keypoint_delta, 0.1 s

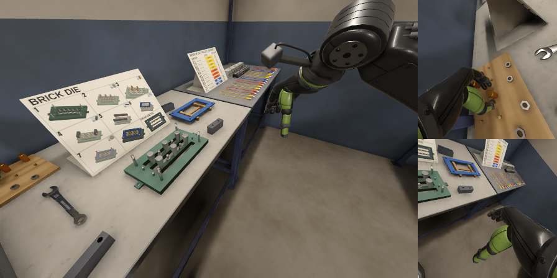R 184 211 350, 0 100 0, 0 0 100, 96, tips 15 -12 123, 21 106 124, 4 106 125, -13 107 122, -28 104 102. L -701 388 277, 0 100 0, -23 0 -97, 34, tips 15 -22 124, 24 -71 126, 6 -71 125, -10 -40 66, -22 -39 59. Base. Camera 441, 0 62 78, 100 0 0

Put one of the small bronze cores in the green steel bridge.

R500500500500500500500500500 L500509500t500500500m500500500r500500500l500500500 B500500500
